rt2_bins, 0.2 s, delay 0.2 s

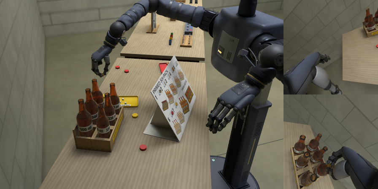R 658 -212 301, -1 1 -100, 99 15 -1, 7, tips 15 36 124, 24 59 125, 7 56 124, -10 43 56, -22 42 51. L 403 412 401, 0 0 -100, -100 0 0, 96, tips 15 12 123, 21 -106 124, 4 -106 125, -13 -107 122, -28 -104 102. Base. Camera 848 918 903, -27 -79 -54, -94 34 -2

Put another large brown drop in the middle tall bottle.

0 149 138 127 128 128 125 255 128 128 128 128 128 128 128 128 128 128 128 128 128 128 128 128 128 128 128 128 128 0 128 128 128 128 128 128 128 128 128 128 128 128 128 128 128 128 128 128
